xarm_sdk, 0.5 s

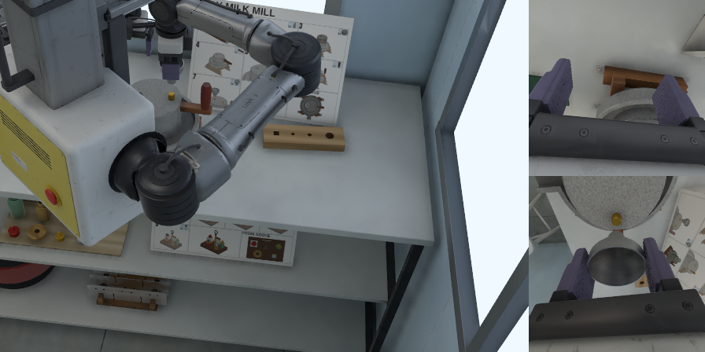R 360 132 1091, 0 0 -100, 69 73 0, 57. L 416 369 973, 0 0 -100, 64 -77 0, 94. Base. Camera -483 -873 2197, 51 42 -75, 70 -71 8
right.set_servo_cartesian([359.7, 132.4, 1091.1, 180.0, 0.0, 136.7])
right.set_gripper_position(513)
left.set_servo_cartesian([416.4, 369.3, 972.9, -179.9, 0.1, 39.9])
left.set_gripper_position(850)
base.move(0.0, 0.0, 0.0)

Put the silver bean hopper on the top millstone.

right.set_servo_cartesian([305.3, 194.9, 1049.6, 179.6, 0.0, 139.8])
right.set_gripper_position(423)
left.set_servo_cartesian([416.3, 369.1, 972.9, -180.0, 0.1, 39.9])
base.move(-0.1, 0.1, 0.0)
